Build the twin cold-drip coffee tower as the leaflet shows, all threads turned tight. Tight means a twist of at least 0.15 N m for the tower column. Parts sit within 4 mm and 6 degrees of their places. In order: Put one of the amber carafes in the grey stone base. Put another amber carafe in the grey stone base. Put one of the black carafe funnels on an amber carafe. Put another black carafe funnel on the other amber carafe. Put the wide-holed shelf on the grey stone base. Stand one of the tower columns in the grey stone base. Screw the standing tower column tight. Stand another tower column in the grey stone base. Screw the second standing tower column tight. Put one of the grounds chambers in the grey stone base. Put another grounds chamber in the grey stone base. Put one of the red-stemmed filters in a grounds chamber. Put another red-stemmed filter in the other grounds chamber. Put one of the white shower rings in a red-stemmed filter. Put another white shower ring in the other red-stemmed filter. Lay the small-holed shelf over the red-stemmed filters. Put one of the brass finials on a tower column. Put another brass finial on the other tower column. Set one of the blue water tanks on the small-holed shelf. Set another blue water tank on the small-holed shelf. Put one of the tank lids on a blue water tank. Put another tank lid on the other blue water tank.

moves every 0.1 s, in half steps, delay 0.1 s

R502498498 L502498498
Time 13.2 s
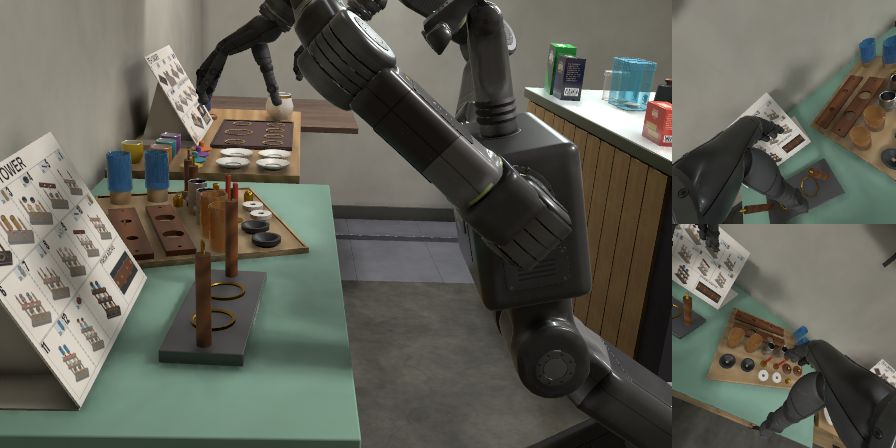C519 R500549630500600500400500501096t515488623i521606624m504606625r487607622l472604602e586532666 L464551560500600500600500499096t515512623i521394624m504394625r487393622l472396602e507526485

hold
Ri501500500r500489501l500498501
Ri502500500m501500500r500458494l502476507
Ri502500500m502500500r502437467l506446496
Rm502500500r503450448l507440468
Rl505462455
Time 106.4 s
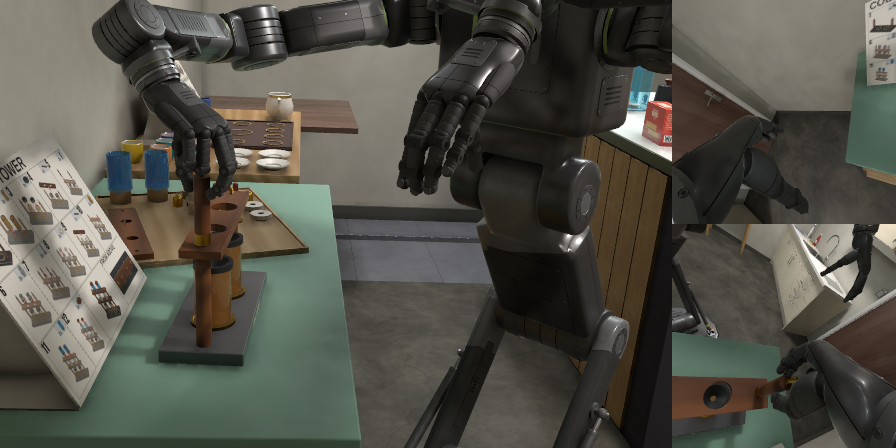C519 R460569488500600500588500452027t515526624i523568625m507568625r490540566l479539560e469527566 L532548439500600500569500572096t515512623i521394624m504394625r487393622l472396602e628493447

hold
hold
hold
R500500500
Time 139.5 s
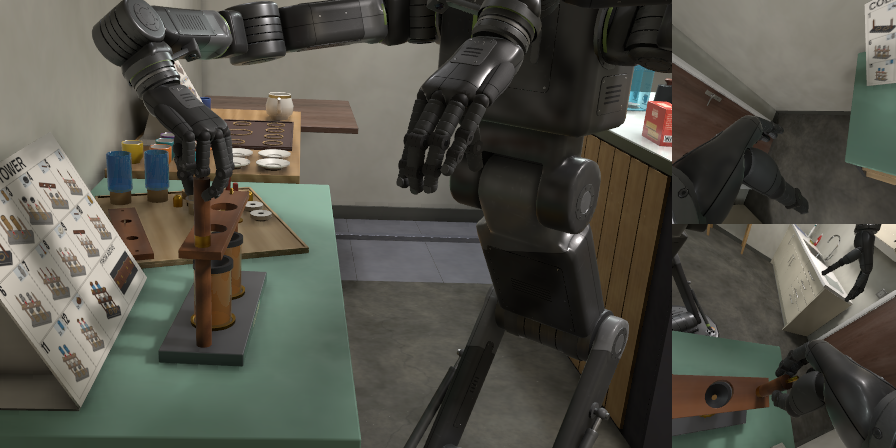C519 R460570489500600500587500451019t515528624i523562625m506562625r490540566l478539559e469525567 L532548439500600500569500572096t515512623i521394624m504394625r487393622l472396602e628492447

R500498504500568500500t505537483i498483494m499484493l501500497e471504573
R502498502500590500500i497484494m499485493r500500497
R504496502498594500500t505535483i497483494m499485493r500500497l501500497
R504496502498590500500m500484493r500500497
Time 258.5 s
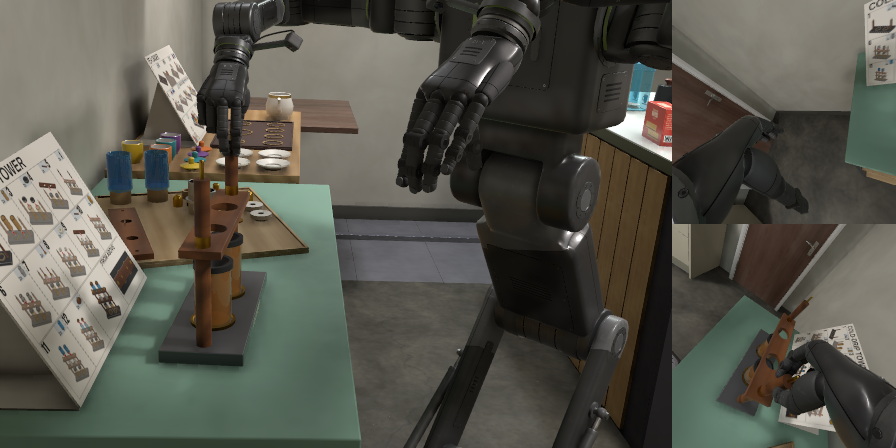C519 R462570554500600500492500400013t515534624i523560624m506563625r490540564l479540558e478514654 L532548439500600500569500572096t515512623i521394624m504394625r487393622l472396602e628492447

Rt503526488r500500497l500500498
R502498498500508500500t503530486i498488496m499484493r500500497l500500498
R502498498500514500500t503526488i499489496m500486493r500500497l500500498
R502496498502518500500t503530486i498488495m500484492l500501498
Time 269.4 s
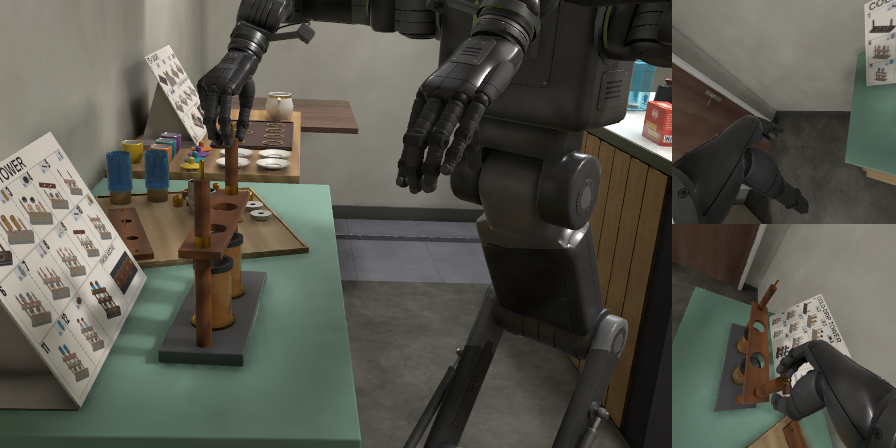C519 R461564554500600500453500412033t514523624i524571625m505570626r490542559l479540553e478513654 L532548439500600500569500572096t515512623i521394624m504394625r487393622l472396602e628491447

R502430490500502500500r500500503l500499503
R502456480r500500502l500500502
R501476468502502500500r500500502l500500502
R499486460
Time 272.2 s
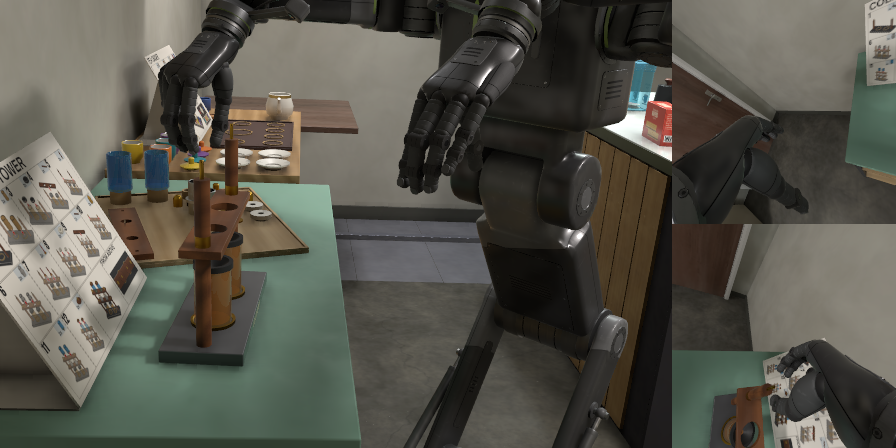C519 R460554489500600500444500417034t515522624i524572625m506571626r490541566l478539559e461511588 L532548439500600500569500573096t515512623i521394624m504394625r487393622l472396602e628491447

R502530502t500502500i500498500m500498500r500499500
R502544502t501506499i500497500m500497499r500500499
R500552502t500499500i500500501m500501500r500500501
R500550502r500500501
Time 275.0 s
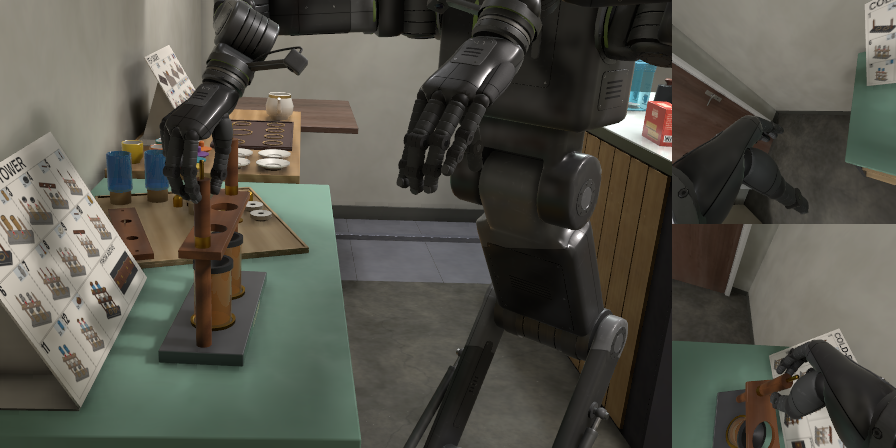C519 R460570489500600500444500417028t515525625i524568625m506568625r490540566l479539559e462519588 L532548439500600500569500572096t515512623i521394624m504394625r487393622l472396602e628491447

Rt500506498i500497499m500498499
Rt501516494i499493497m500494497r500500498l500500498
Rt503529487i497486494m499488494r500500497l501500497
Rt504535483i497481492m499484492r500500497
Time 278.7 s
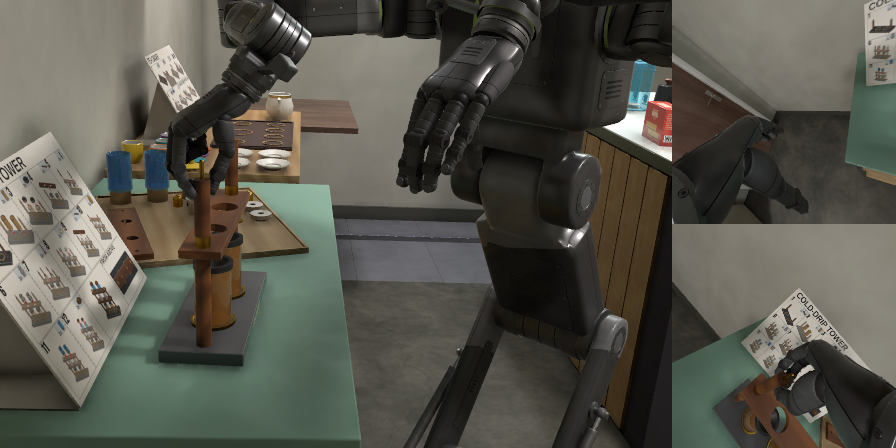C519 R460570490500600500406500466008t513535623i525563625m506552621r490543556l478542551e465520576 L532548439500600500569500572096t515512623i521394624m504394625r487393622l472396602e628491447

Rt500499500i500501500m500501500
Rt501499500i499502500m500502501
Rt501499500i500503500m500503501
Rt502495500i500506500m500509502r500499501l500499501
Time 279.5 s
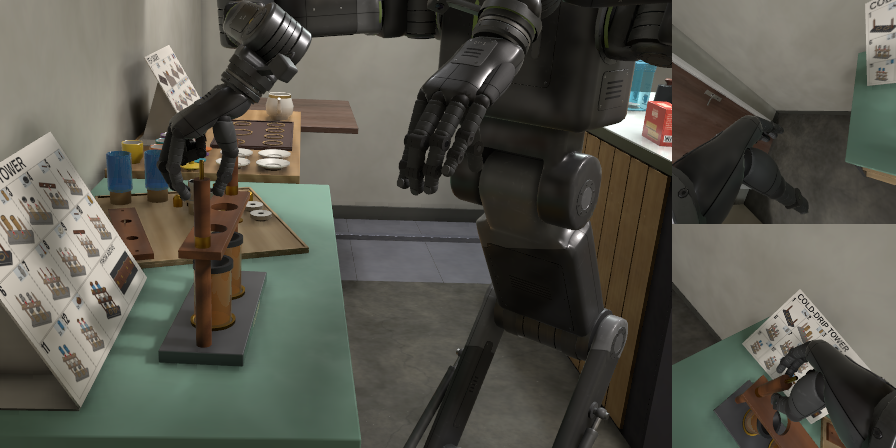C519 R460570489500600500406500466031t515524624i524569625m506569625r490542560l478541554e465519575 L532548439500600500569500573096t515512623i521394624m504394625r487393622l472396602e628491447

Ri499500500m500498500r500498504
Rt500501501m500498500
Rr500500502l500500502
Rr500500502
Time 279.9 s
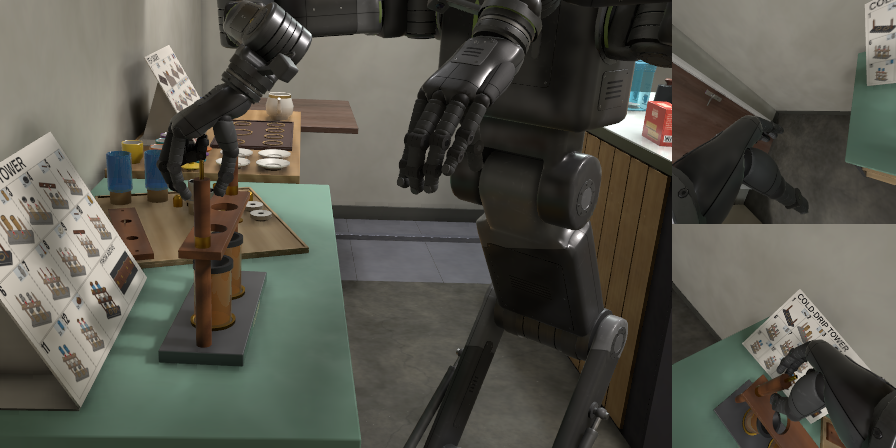C519 R460570489500600500406500466030t515524624i523569625m506569625r490540564l478539558e465519575 L532548439500600500569500573096t515512623i521394624m504394625r487393622l472396602e628491447

hold
Rl501500500
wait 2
R502498502500498500500t500503499m500499500
R502498502500494500500t500508498i500497499m500497499r500501499l500500499
R502498502500478500500t500502500i501500500m500499500r500500501l500499500
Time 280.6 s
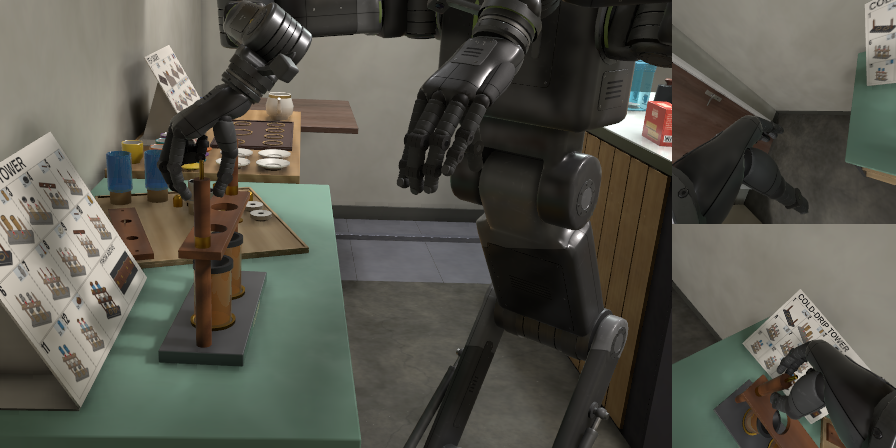C519 R460570489500600500406500465028t516526624i523569625m506569625r490540565l479539560e465520576 L532548439500600500569500572096t515512623i521394624m504394625r487393622l472396602e628491447

R500498502500460500500t500505499i500498500m500498499r500500499l500500499
R500498502500438500500t499496501i500500501m500500501r500500501l500500501
R502498502500422498500e485494558
R500496504498414498500
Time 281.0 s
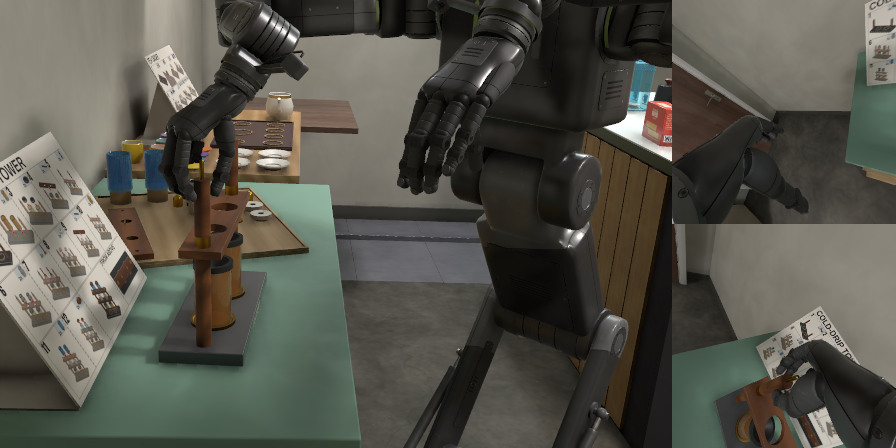C519 R460571489500600501425500434024t515528624i524567625m506567625r490540565l478539559e463520582 L532548439500600500569500572096t515512623i521394624m504394625r487393622l472396602e628491447

R500494502498418500500
R500496502498450500500
R500496500498482500500
hold
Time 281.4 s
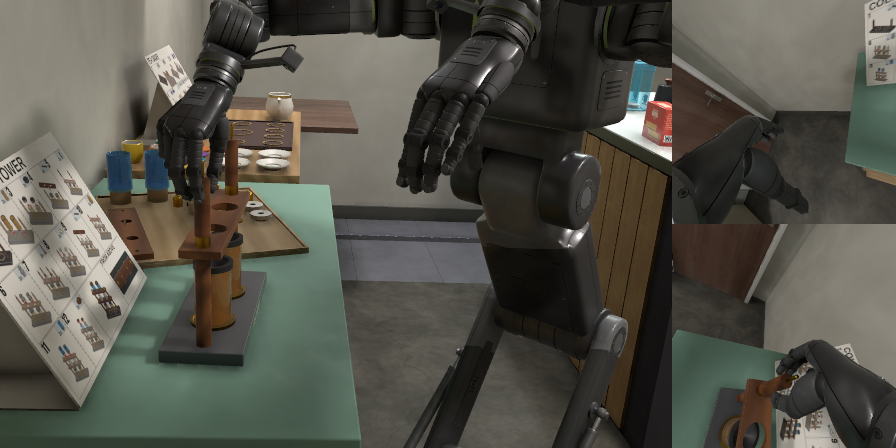C519 R460570489500600500462500407027t515526624i524568626m506568626r490540566l478539560e461519590 L532548439500600500569500572096t515512623i521394624m504394625r487393622l472396602e628491447

hold
R502498502t500504500i500496500m500497500
R504498502t500509500i500494500m500494500
Rt500506500i500494500
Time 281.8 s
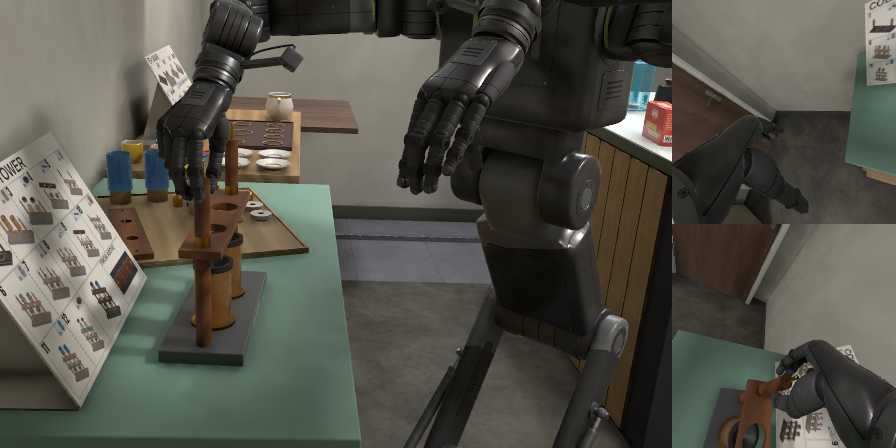C519 R460570489500600500462500407023t515528625i524565626m506566626r490540566l478539560e461519591 L532548439500600500569500572096t515512623i521394624m504394625r487393622l472396602e628491447

Rt500505500i500494500m500494500
Rt501507498i500496499m500496498l501500499
Rt503522492i498490496m499489495r500500497l501500497
Rt504535484i497484493m499484491
Rt505537481i497482492m499482491r500500497l501500497
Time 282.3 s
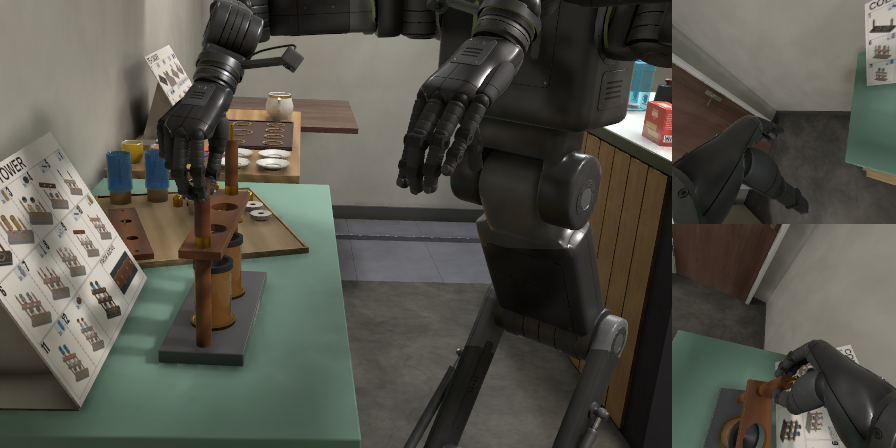C519 R460570489500600500462500407014t515532625i524561626m506562625r490540565l479539559e461519590 L532548439500600500569500572096t515512623i521394624m504394625r487393622l472396602e628491447

R500498500500508500500t505537481i497481492m499481490r500500497l501500497
R500496500500516500500
R500496500500518500500r500500497l500500498
R500496500500518500500r500500497l500500498
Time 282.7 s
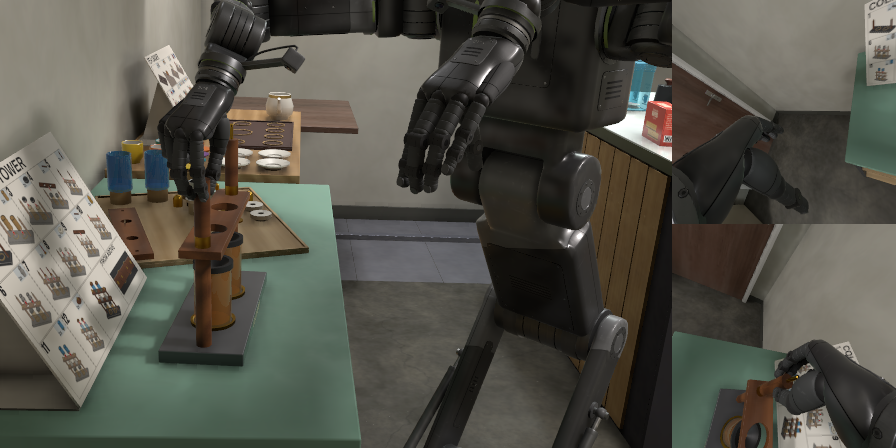C519 R460570489500600500457500410012t514534624i525560625m506562625r490540561l479539555e461519590 L532548439500600500569500572096t515512623i521394624m504394625r487393622l472396602e628491447

R500496500500520500500
R500496500500520500500t507535482i496484493m499481491r500501498l500501498e502496488
R500496502500520500500t507535483i496485494m499482491r500501498
R498496502500520500500t508534484
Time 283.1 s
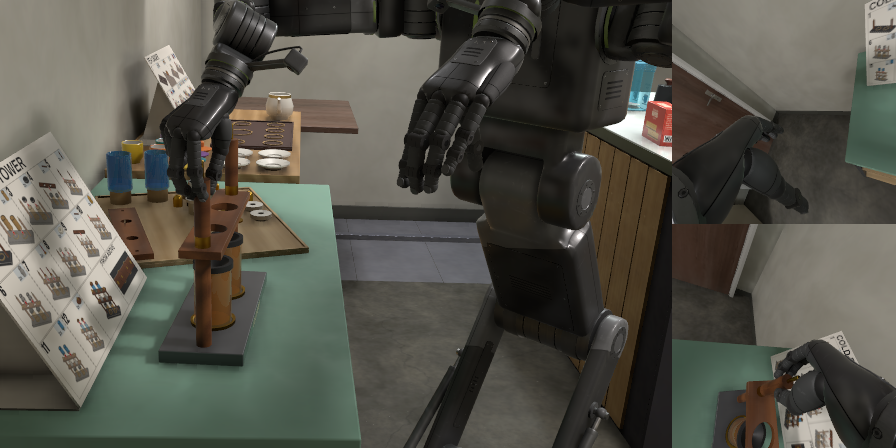C519 R461570489500600500445500416012t512533624i524558625m506562625r490540558l479539553e462519588 L532548439500600500569500573096t515512623i521394624m504394625r487393622l472396602e628491447

R498496502500520502500
R498496502500520502500t511533484i497486494r500501499l500501499
R498496504500520500500t511533485m500482492
R498496504500518500500r499501499l500501499
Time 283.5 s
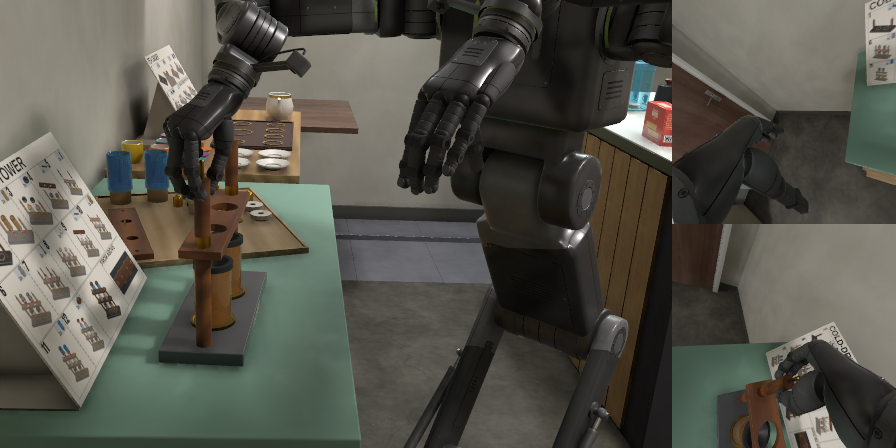C519 R461570489500600500434500425012t510534624i524558625m505562625r490541557l479540552e462519586 L532548439500600500569500572096t515512623i521394624m504394625r487393622l472396602e628491447

R498496502500512500500t512532485r499502499
hold
Rt514531486i497488495m499482491
hold
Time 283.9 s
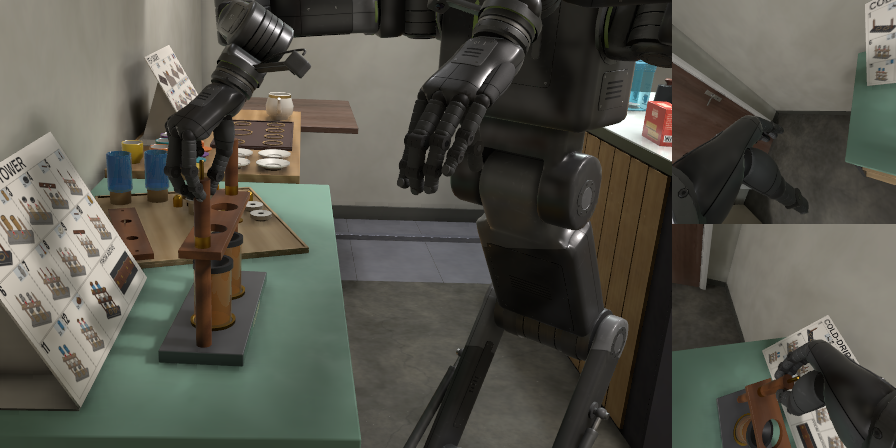C519 R461570489500600500428500431012t509534624i524558625m507563626r490543556l478541551e462520584 L532548439500600500569500572096t515512623i521394624m504394625r487393622l472396602e628491447

Rt515531486
R498496504500506500500
R498496504500512500500t515531486
R498498504500516500500t516531486e502492490
R498498504500516500500
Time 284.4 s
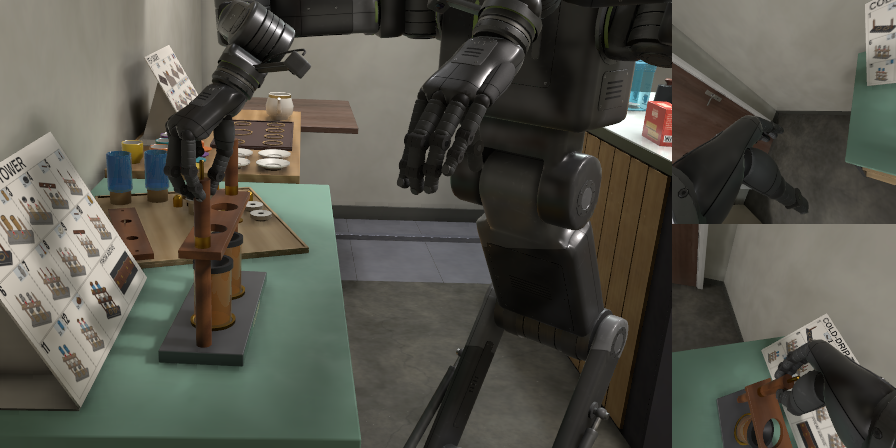C519 R461570489500600500426500433012t509534624i524558625m507563626r490543556l478541551e463520584 L532548439500600500569500573096t515512623i521394624m504394625r487393622l472396602e628491447

R498496504500516500500
R498498504500516500500t517532486
R498498504500516500500
R500498502502516500500t518532485i497486494
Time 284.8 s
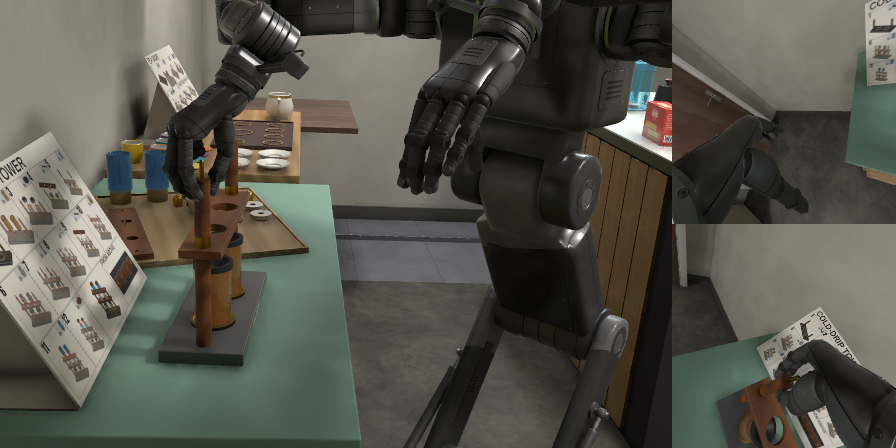C519 R460570489500600500419500441012t510534624i524559625m507562625r490543556l478541551e463519582 L532548439500600500569500572096t515512623i521394624m504394625r487393622l472396602e628491447

R500498502
R500498502500504500500
Rt519533484i497485494m498482491
hold
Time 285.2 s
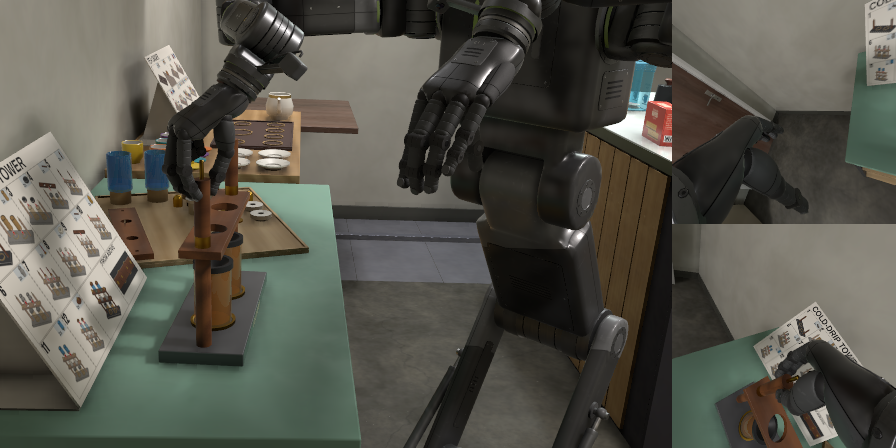C519 R460570489500600500416500446012t510533624i524559625m507562625r490543556l478541551e463519580 L532548439500600500569500572096t515512623i521394624m504394625r487393622l472396602e628491447

hold
R500498502500508500500t520534484
R500498502500514500500
R500498502500516500500
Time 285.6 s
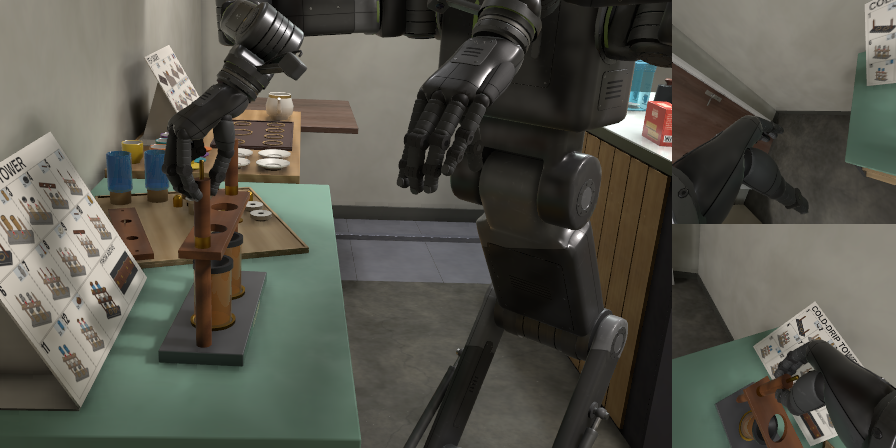C519 R460570489500600500415500448012t510533624i524559625m508562625r490543556l478541551e464519580 L532548439500600500569500572096t515512623i521394624m504394625r487393622l472396602e628491447

R500498502500516500500
R500498502500516500500
R500498502500516500500t520533484
R500498502500516500500
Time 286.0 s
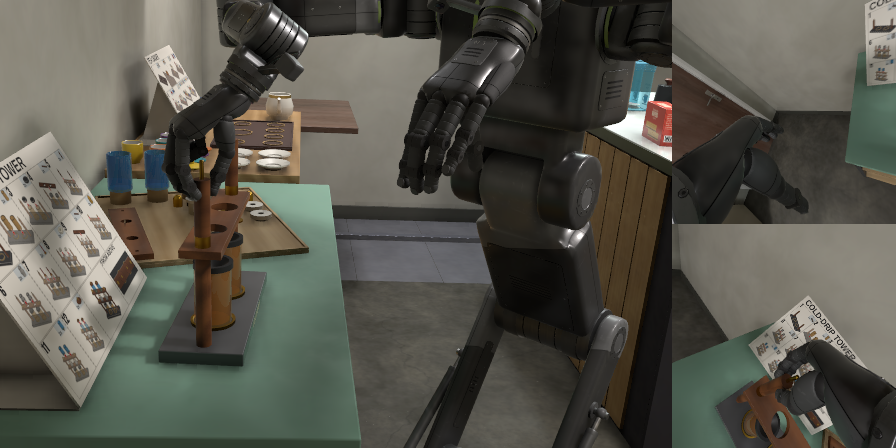C519 R460570489500600500410500457012t511533624i525559625m508562625r490543556l478541551e464519578 L532548439500600500569500573096t515512623i521394624m504394625r487393622l472396602e628491447

R500498504502516500500t502524488i497486494m498481490
Rt488510496m498488495
Rt487507498
R506496510t487507498i498490497
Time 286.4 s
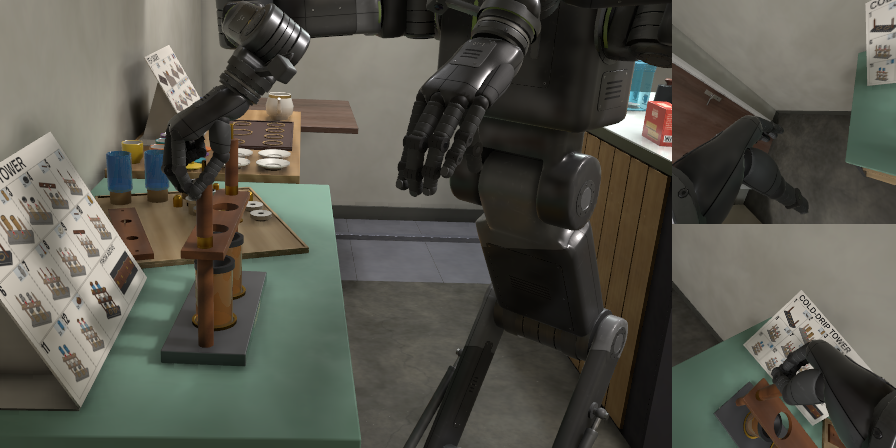C519 R460570488500600500406500466000t532555615i522554623m507556623r490543556l478541551e465520575 L532548438500600500569500572096t515512623i521394624m504394625r487393622l472396602e628491447

Rt487505499i499490497
Rt487502500i499491497m501492496
Rt486499502i500493498m501494498
Rt490496503i500494498m500495498
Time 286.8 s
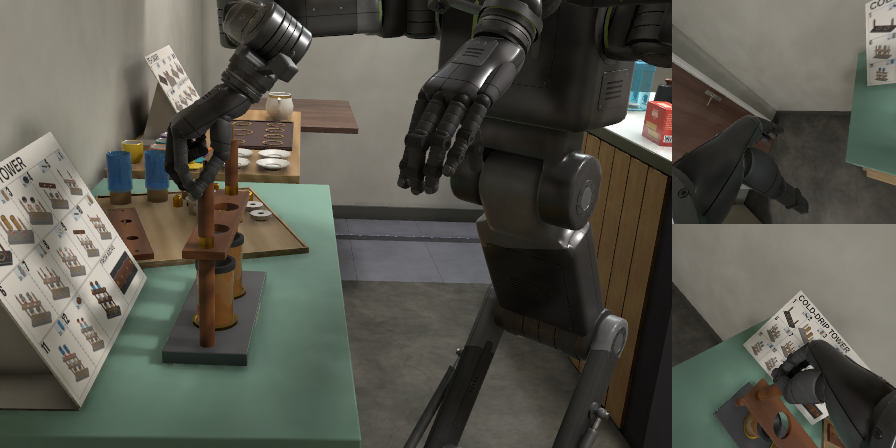C519 R460570488500600500406500466000t532555617i522554624m505554623r490543556l478541551e465519575 L532548439500600500569500573096t515512623i521394624m504394625r487393622l472396602e629491447

Rt489490505i501500500m500501500r500500501l500500501
Rt488473507i501515501m500515501r500499504l501498503
Rt488460507i501522501m501522501r501497507l501498505
Rt486460507i502525501m500525501r500498505l501498507
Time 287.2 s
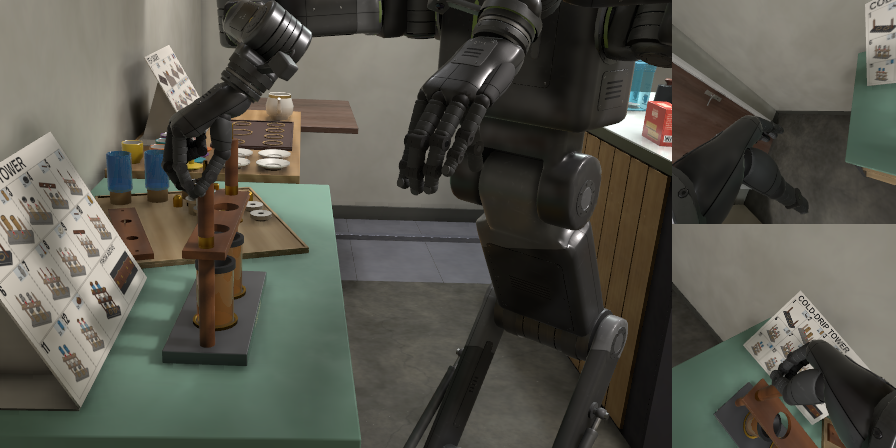C519 R460570488500600500406500466004t529544621i523562625m506563625r490542558l478540553e465519575 L532548439500600500569500572096t515512623i521394624m504394625r487393622l472396602e628491447

Rt486466500i500518500m500517500
Rt492486500r500500502
R500484500t497496500r500500502
R502464500t500503500i500501500r500500502l500500501
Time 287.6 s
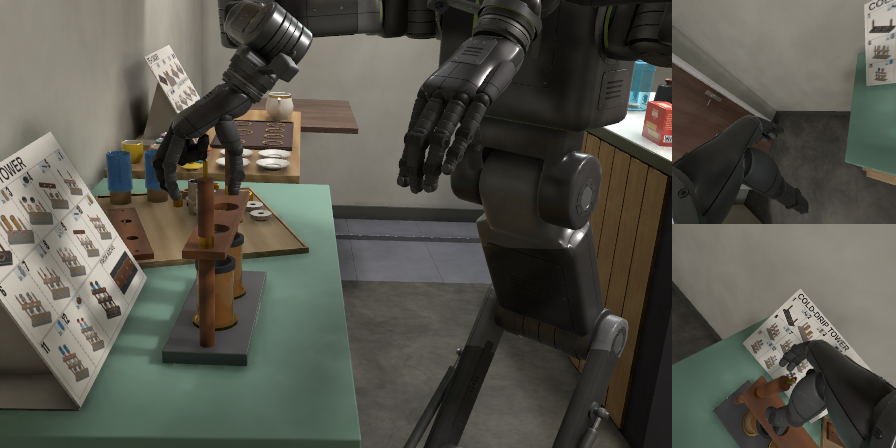C519 R460570489500600500406500466064t514505624i524584625m506584625r490540563l479539559e465520575 L532548439500600500569500572096t515512623i521394624m504394625r487393622l472396602e628491447

R502444502t501503500r500500502
R500434506r500500502e498466502
R490444520e494470514
R479462538500498500500t500501500e489482534
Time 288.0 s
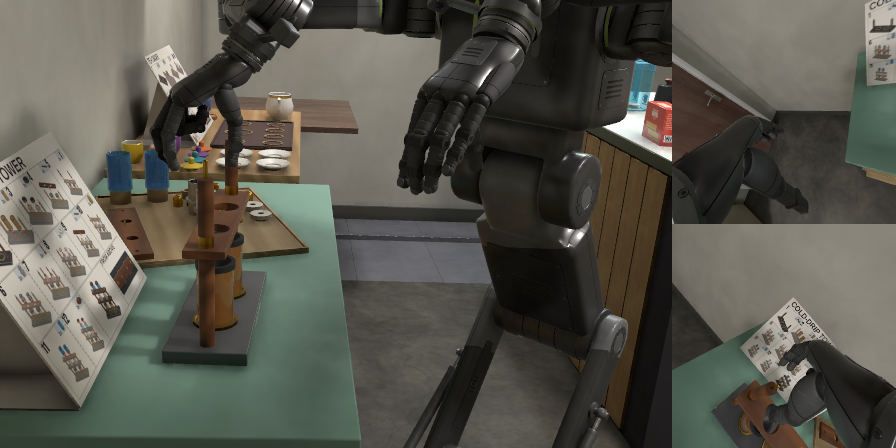C519 R460558489500600500406500466061t515509624i524585625m506585625r490540566l479539560e465515575 L532548439500600500569500572096t515512623i521394624m504394625r487393622l472396602e628491447

R465484561500494500500e481492566
R454492579500492500500
R448498593500492500500
R446498599500492500500
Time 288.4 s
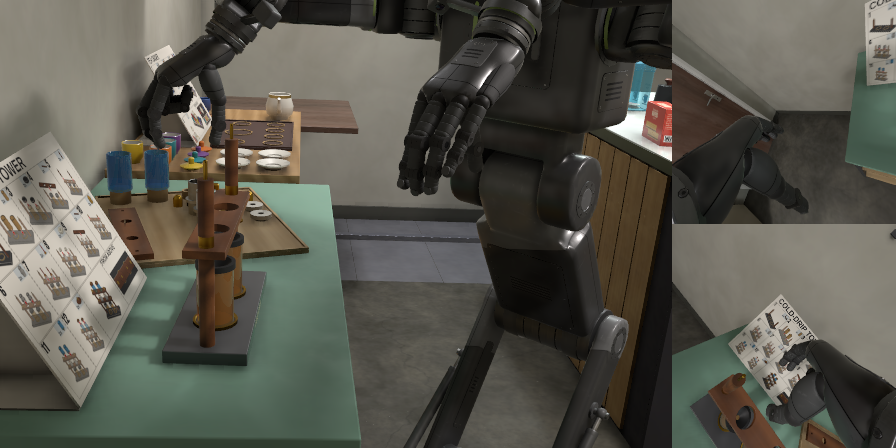C519 R452555503500600500408500462061t515509624i524585625m506585625r490540566l479539560e461512588 L532548439500600500569500572096t515512623i521394624m504394625r487393622l472396602e628492447

R452506601500492500500
R458510603500492500500e506500612
R464514605500492500500
R468516605500492500500
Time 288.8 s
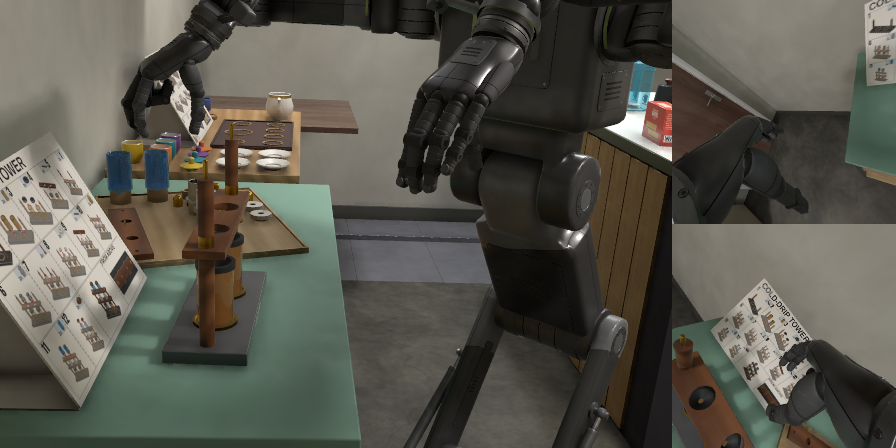C519 R441557525499600500410499456061t515509624i524585625m506585625r490540566l479539560e461513612 L532548439500600500569500572096t515512623i521394624m504394625r487393622l472396602e628491447

R476520604500492498500
R480524606500494498500
R482528608500494500500
R486528606500492500500
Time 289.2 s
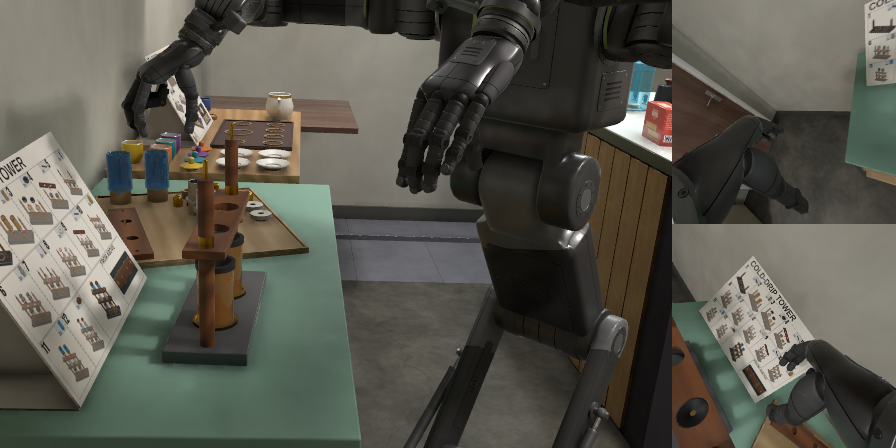C519 R435562548500600500413500452061t515509624i524585625m506585625r490540566l479539560e467515636 L532548439500600500569500572096t515512623i521394624m504394625r487393622l472396602e628492447

R486528606500492500500
R486528606500492500500
R486528606500492500500
R488528604500492500500
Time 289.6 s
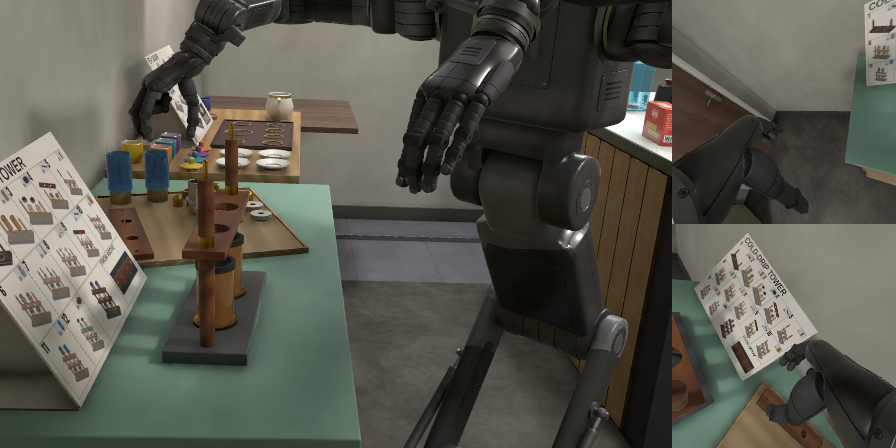C519 R432569571500600500416500446061t515509624i524585625m506585625r490540566l479539560e479514656 L532548439500600500569500572096t515512623i521394624m504394625r487393622l472396602e628492447

R490532604500492500500
R496536604502492500500
R502540602500492500500
R506546598500492500500e553488535
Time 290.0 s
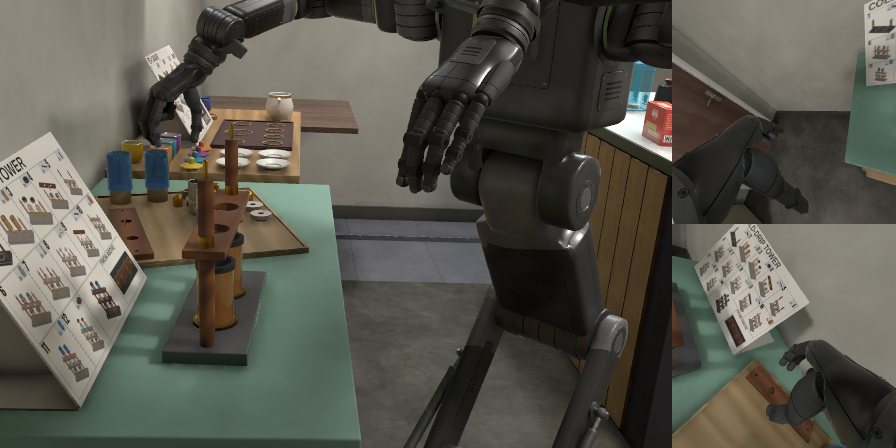C519 R430577593500600500419500441061t515509624i524585625m506585625r490540566l479539560e493510668 L532548439500600500569500572096t515512623i521394624m504394625r487393622l472396602e628492447

R510550596500492500500e547490529
R516552592500492500500e544490525
R520556592500492500500
R522558590502492500500
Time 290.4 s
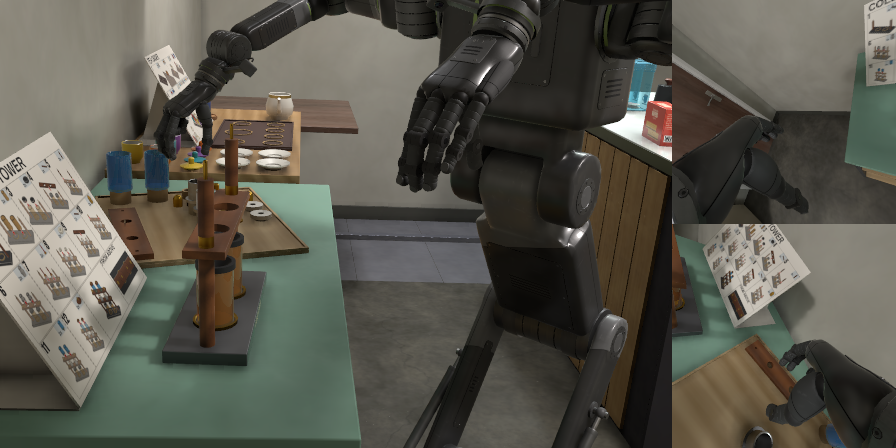C519 R432588614500600499423500436061t515509624i524585625m506585625r490540566l479539560e503507675 L532548439500600500569500572096t515512623i521394624m504394625r487393622l472396602e628491447

R520550582502494502500
R519548572500494500500
R515546552500494500500
R509540530
